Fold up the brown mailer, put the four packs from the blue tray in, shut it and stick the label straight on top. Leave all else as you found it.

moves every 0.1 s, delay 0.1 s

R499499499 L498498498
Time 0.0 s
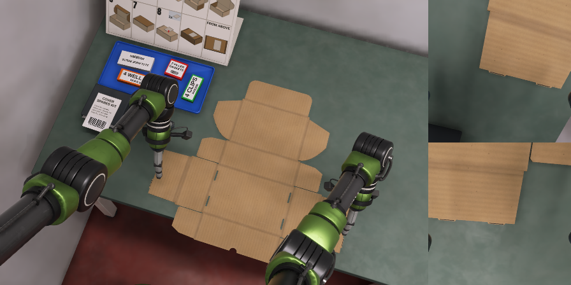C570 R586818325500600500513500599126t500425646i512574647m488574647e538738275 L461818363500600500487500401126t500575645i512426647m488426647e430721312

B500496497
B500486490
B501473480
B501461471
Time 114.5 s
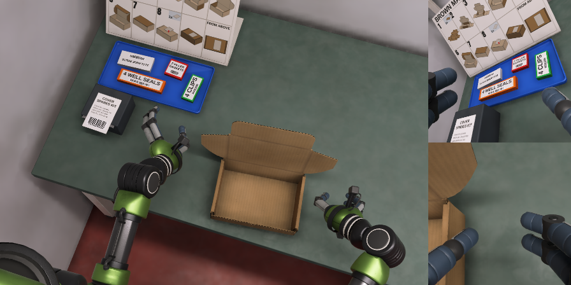C570 R577804325511579560598500481039t500471645i512528647m488528647e541758215 L467789372497534594571567478079t500549645i512453646m488453646e435757239

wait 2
L499500498 B500500499
R500500498 L499500497 B501501498
R500500498500499500500 L499500496 B502502498
R499499497 L498499495 B503503498
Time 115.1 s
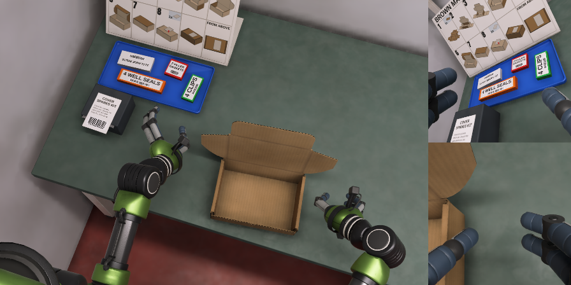C570 R577805324511579560598500481039t500471645i512528647m488528647e541758215 L467789371498534594571567478079t500549645i512453646m488453646e435757239

L497500494500499500500 B503503497
R498499497500499500500 L497500493 B504504495
R499500496 L497499491 B505505495
R499500495500498500500 L496499489500498500500 B505506494
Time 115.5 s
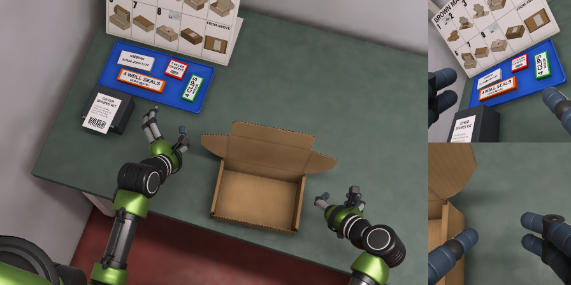C570 R577805325511579560598501481039t500471645i512528647m488528647e540758216 L467789372498534594571567477079t500549645i512453646m488453646e433757240

R498499495 L496499489 B506506493
R498499494500498500500 L495500487500498500500 B507507493
R498499494500498500500 L495500486500498500500 B508508492
R498500494500498500500 L494500486500498500500 B508509491
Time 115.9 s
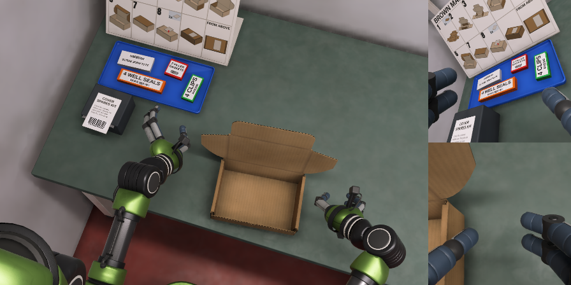C570 R577804325511579560598501481039t500471645i512528647m488528647e537758218 L467789372498534594571567477079t500549645i512453646m488453646e431756241

R498500494500498500500 L494499485500497500500 B508509491
R498500493500497500500 L494500483 B509510491
R498499492 L494499482500497500500 B510510490
R498499492500497500500 L494499481501497500500 B510511489
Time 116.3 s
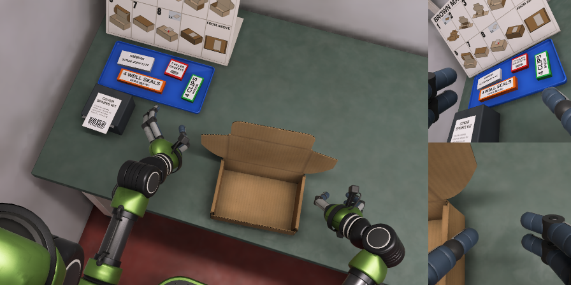C570 R577805325511579560598501481039t500471645i512528647m488528647e534758221 L467789372498534594571567477079t500549645i512453646m488452646e426755243

R498499492500497500500 L493499481501497500500 B510511488
R498499492500497500500 L493499480500497500500 B511511488
R498499492500497500500 L493500480500497500500 B512511488
R498500492500497499500 L493500479500497500500 B512512488
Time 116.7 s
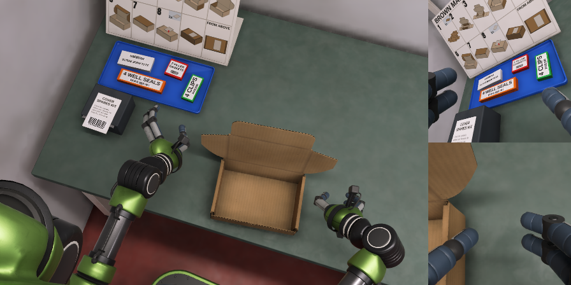C570 R577804325511579560598501481039t500471645i512528647m488528647e530758224 L467789372498534594571567477079t500549645i512453646m488452646e421753245

R498500492500497500500 L493500479500497500500 B512513487
R498500491500496500500 L492500478500497500500 B512513487
R497499491500496500500 L492499478500496499500 B512513487
R497499491500496500500 L492499478500496499500 B512513487
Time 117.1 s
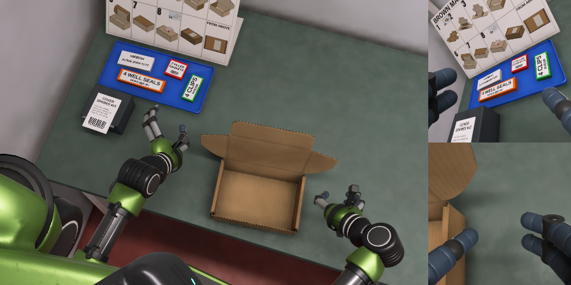C570 R577805326511579560598501481039t500471645i512528647m488528647e526758229 L467789373498534594571567477079t500549645i512453646m488452646e414750249

R498500491500497500500 L492500478500496500500 B512512487
R498500491500497500500 L492500478501497500500 B512512487
R498500491500497500500 L493500478501497500500 B512513487
R498500491500497500500 L493500478500497500500 B512513487
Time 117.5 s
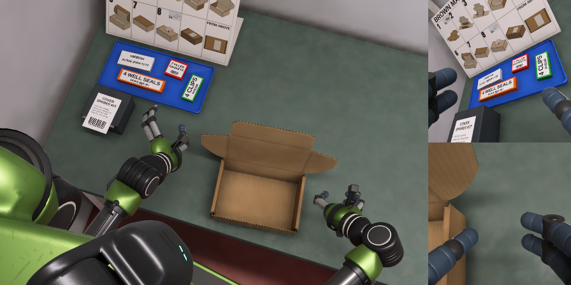C570 R577805326511579560598501481039t500471645i512528647m488528647e522758233 L467789373498534594571567477079t500549645i512453646m488452646e406747254

R498499492500496500500 L492499479500496500500 B512512487
R498499492 L492499479 B511512488
R499499492500497500500 L493499480500497500500 B511512488
R498500492500497500500 L493500480500497500500 B511512488
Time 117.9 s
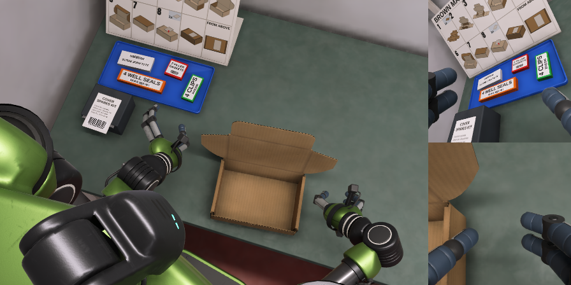C570 R577804326511579560598501481039t500471645i512528647m488528647e518757238 L467789373498534594571567477079t500549645i512453646m488452646e397744262

R498500492500497500500 L493500481500497500500 B511511489
R498500493500497500500 L494500481500497500500 B510511489
R499500493500497500500 L494500482500497500500 B510510489
R498500493500497500500 L494499483500497500500 B509510490
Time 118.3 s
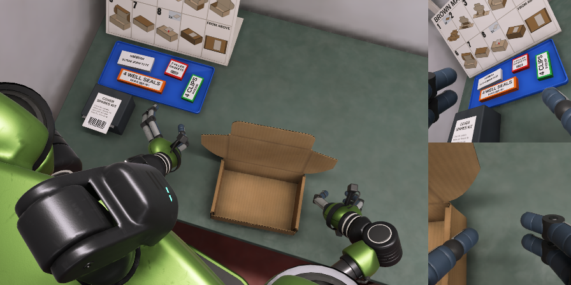C570 R577805326511579561598501481039t500471645i512528647m488528647e515757242 L466789373498534594571567477079t500549645i512453646m488452646e387742274

R498500493500497500500 L494499484500497500500 B509509491
R499499493 L495499485 B508508491
R499499494500498500500 L495500486501498500500 B508508492
R499500494500498500500 L496500487501498500500 B507507493
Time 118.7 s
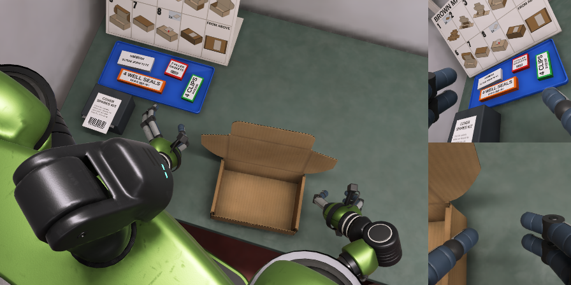C570 R577804326511579561598501481039t500471645i512528647m488528647e513757246 L466789373498535594571567477079t500549645i512453646m488452646e380739286

R499500495 L496500488501498500500 B506507493
R499500496500498500500 L496500489500498500500 B505506494
R499499496 L497499490500498500500 B505505495
R499499496 L497499492 B504504496
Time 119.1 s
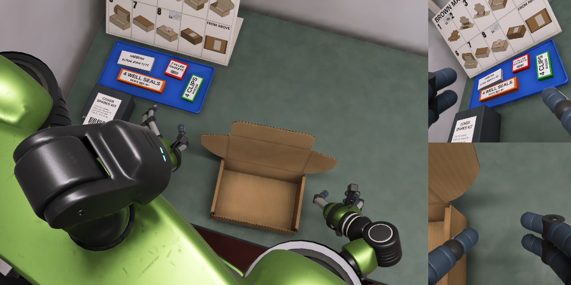C570 R576805326511579561598501482039t500471645i512528647m488528647e512757248 L466789373498534594571567478079t500549645i512453646m488452646e376738297

R500500497500499500500 L498499493 B503504496
R500500497 L498500494500499500500 B503503497
hold
L500500497 B501501499
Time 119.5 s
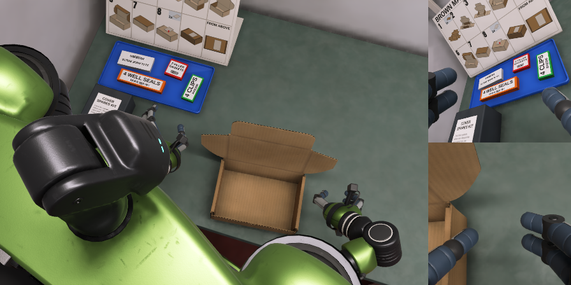C570 R577804326511579561598500482039t500471645i512528647m488528647e511757250 L466789373498534594571567478079t500549645i512453646m488452646e374738303

hold
L500499498
hold
hold
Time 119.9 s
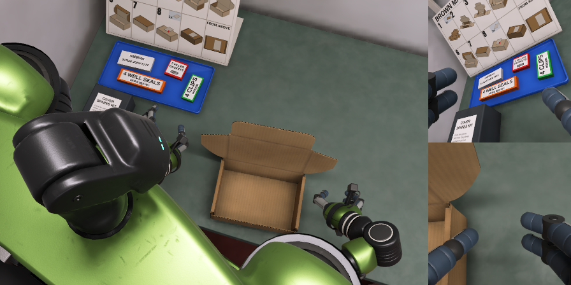C570 R577804326511579561598501482039t500471645i512528647m488528647e511757250 L466789372497534594571567478079t500549645i512453646m488452646e374738304

L497507514494493501500t500504500i500495500m500495500
L493514529489485501500
L490520543483479500500t500504501
L487522552480478499500t500505501i500495500m500495500
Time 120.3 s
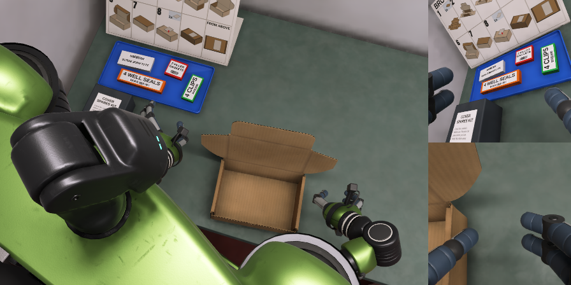C570 R576804326511579561598500482039t500471645i512528647m488528647e511757250 L464793380485543589573565481087t500553645i512448646m488448646e384742293

L484524558477479498500
L481525563474481495500t500507500i500493500m500493500
L478526566473484493500t500505500i500495500m500495500
L475525567472487490500t500507500i500493500m500493500
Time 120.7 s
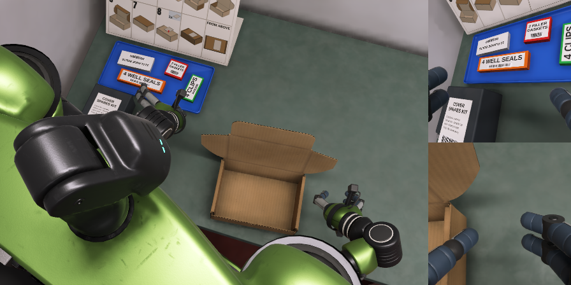C570 R577804326511579561598501482039t500471645i512528647m488528647e511757250 L458802399469566569580557481100t500559646i512442647m488442647e413753292

L472525567472489488500
L469523567471491486500t500507500i500493500m500493500
L468522566471492485500
L466521566471494484500t500506500i500493500m500493500
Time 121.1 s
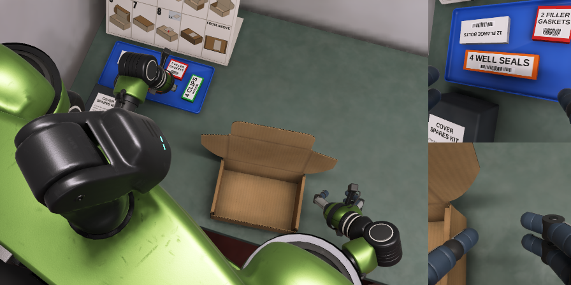C570 R577805326511579561598501482039t500471645i512528647m488528647e511757250 L449811420475588540590537475116t500567646i512434647m488434647e430758317

L465520564472495483500t500505500
L466517558475495483500t500507500i500493500m500493500
L469514551478496484500i500496500m500496500
L474511540481496486500
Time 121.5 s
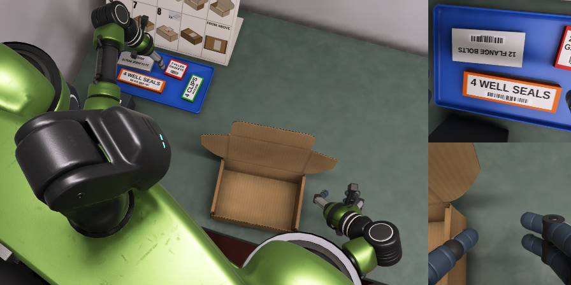C570 R577805327511579561598501482039t500471645i512528647m488528647e511757250 L438818440492599511596511473126t500575646i512426646m488426646e429751352

L483506525488498490500
L491502511494498495500
hold
hold
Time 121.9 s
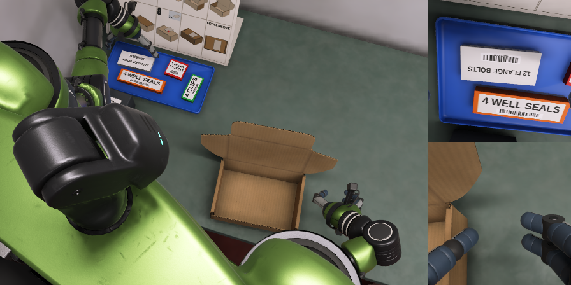C570 R576804327511579561598500482039t500471645i512528647m488528647e511757250 L433820446500600500597500475126t500576646i512426647m488426646e425744367

hold
L501518498t500498500i500502500m500502500
L501536499t500497501i500502501m500503501
L501546499t500492502i500506502m500506502
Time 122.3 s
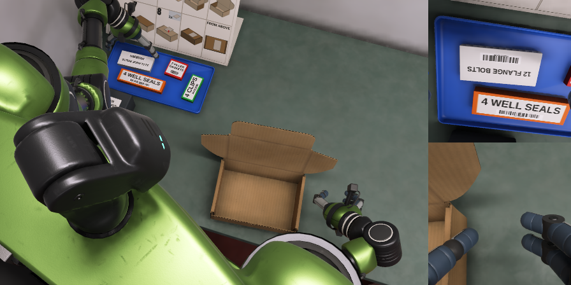C570 R577804326511579561598501482039t500471645i512528647m488528647e511757250 L434825446500600500597500475126t500574646i512428647m488428647e425743368

L500543500t500499500i500501500m500501500
L500531499t500496501i500504501m500504501
L500519498t500501498i500500499m500499499
L500509498t500498500i500501500m500501500
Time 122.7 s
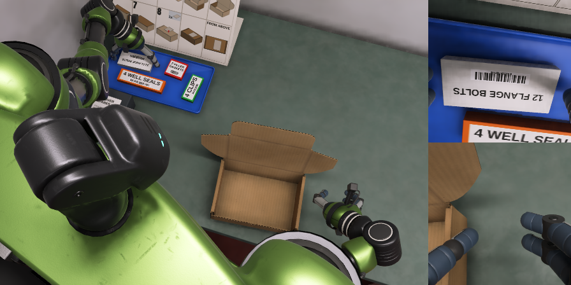C570 R576804327511579561598500482039t500471645i512528647m488528647e511757250 L434837446500600500597500475121t500570646i512431648m488431648e424737376

L500503498t500502499i500499499m500499499
Lm500499499
Lt500499499i500501499m500501499
Lt500496501i500502501m500503501
Lt500489502i500507502m500508502
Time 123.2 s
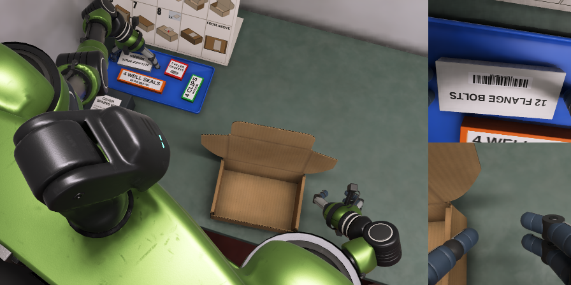C570 R576804326511579561598501482039t500471645i512528647m488528647e511757250 L434838446500600500597500475120t500569646i512432647m488432647e424737377

Lt500486503i500511503m500511503
Lt500489502i500509502m500509502
Lt500495501i500506501m500505501
Lt500496500m500505500
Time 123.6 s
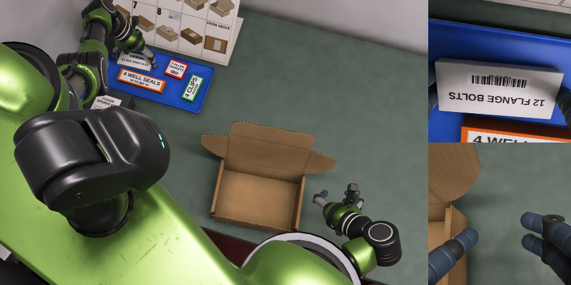C570 R577804326511579561598501482039t500471645i512528647m488528647e511757250 L434838446500600500597500475107t500561648i512437648m488437648e424737377

Lt500492501i500507501m500507501
Li500508501m500508501
Lt500490501i500509501m500509501
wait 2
L500499498t500490501i500509501m500510501
L500493498
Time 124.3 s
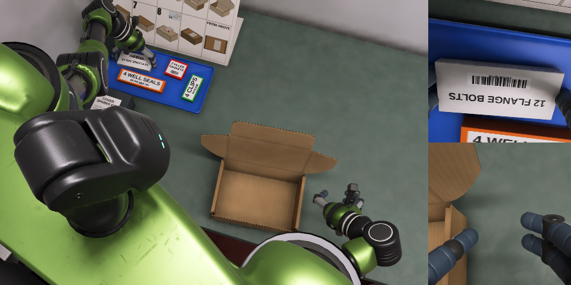C570 R577804326511579561598501482039t500471645i512528647m488528647e511757250 L434838446500600500597500475106t500560647i512437648m488438648e424737377

L500484498
L500469499t500488501i500509501
L500459498
L500465498
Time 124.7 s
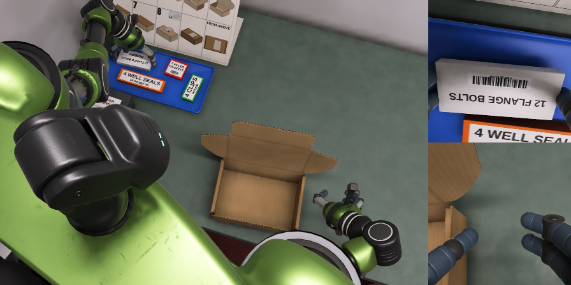C570 R576804327511579561598500482039t500471645i512528647m488528647e511757250 L434832446500600500597500475105t500560647i512438648m488438647e425741371

L500479498
hold
hold
hold
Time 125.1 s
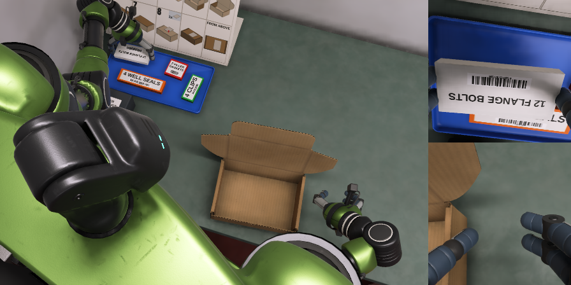C570 R577804326511579561598501482039t500471645i512528647m488528647e511757250 L434825446500600500597500475105t500560647i512438647m488438647e425743368

hold
L507493481503499501500
L514487464505497502500
L520481446508495503500
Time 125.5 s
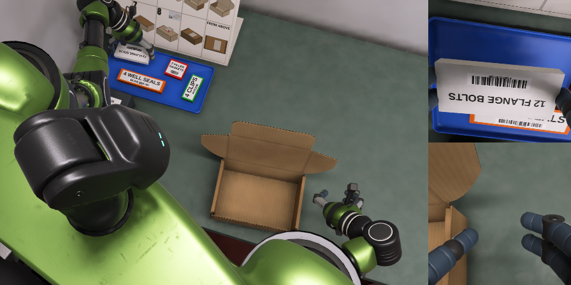C570 R576804327511579561598500482039t500471645i512528647m488528647e511757250 L435825444500600501597501476105t500560647i512438647m488438647e426747361

L524476435510494503500
L527476427510493504500
L531479423508492506500
L532485422506491508500
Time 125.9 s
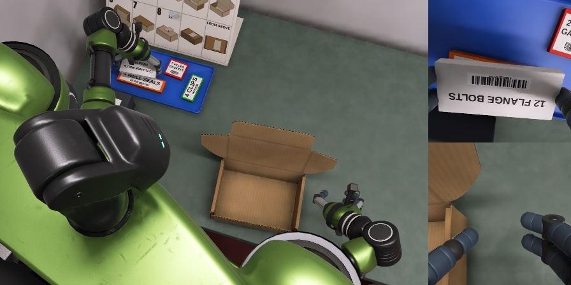C570 R577804326511579561598500482039t500471645i512528647m488528647e511757250 L443818424495599512598507483105t500560647i512438647m488438647e430757330

L531493421503491509500
L529499420500492509500
L525501419498494507500
L522501418497496505500
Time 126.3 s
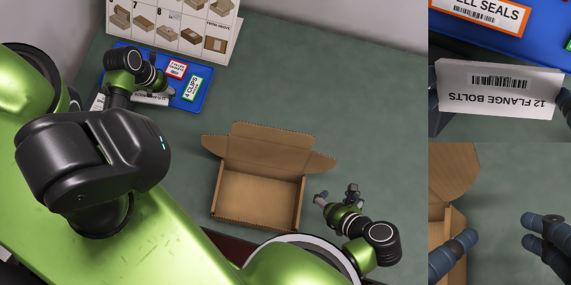C570 R577805326511579561598501482039t500471645i512528647m488528647e511757250 L453815398483598514598518493105t500560647i512438647m488438647e427757305

L521499418
L522497419498500500500
L527493421498502496500
L532491424498503493500
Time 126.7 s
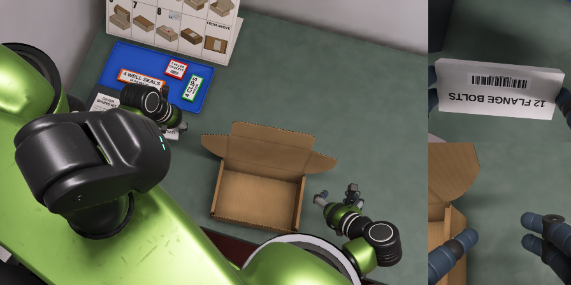C570 R577805326511579561598501482039t500471645i512528647m488528647e511757250 L461815371479597511598521495105t500560647i512438647m488438647e413752288

L539489428497505491500
L546489433496506490500
L555491441494507490500
L563493449493507491500
